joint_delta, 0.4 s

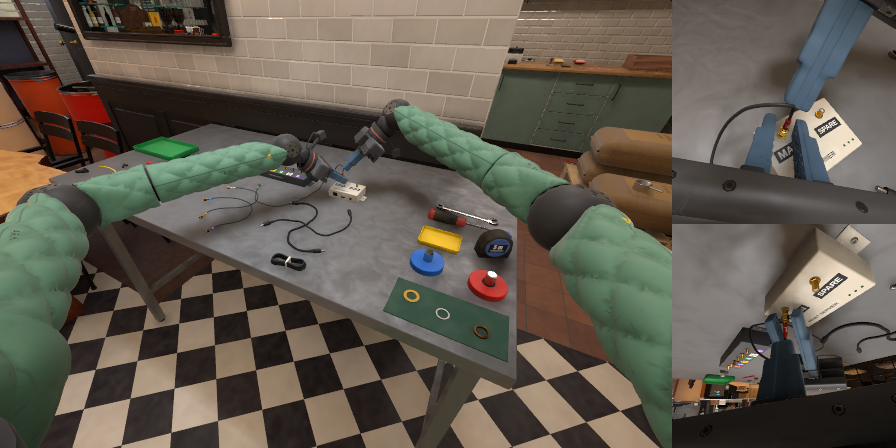R joints 85 4 -76 51 115 -77 -78, 952 226 87, -21 64 -74, -87 -46 -15, 0. L joints 77 53 -79 93 -80 38 -22, 945 241 46, 50 -65 -58, -79 -61 0, 18. Torso joints 569. Camera 149 30 464, 78 22 -59, 28 -96 0

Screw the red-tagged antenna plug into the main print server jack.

R501500497500503501500500 L528508453576137487968500
